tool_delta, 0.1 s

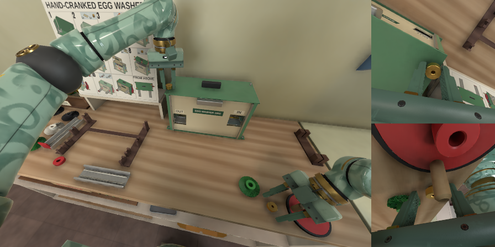R 265 437 87, -58 81 -10, 17 0 -99, 51. L -64 231 439, 0 100 0, -100 0 -9, 25. Base. Head 11 45. Camera 455, 0 71 71, 100 0 0

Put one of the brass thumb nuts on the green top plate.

R500501500500500500460 L500500501500500500490 B500500500
